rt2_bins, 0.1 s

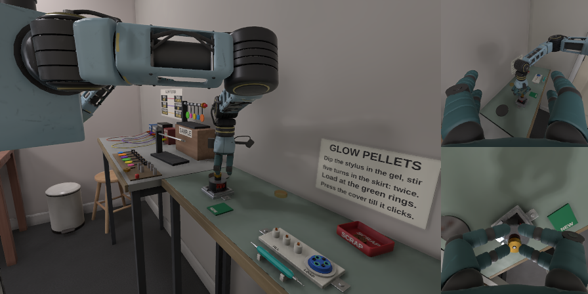R 478 -195 60, 0 1 -100, -81 -59 0, 9, tips 19 -13 109, 19 12 109, -19 14 110, -19 -14 110. L 442 93 381, 25 -96 -13, -97 -25 -4, 112, tips 19 66 131, 19 -66 131, -19 -66 131, -19 66 131. Base. Camera -57 -646 316, 73 64 -22, 66 -75 2

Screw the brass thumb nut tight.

0 125 128 128 128 127 87 234 128 128 128 128 128 128 128 128 128 128 128 128 128 128 128 128 128 128 0 128 128 128 128 128 128 128 128 128 128 128 128 128 128 128
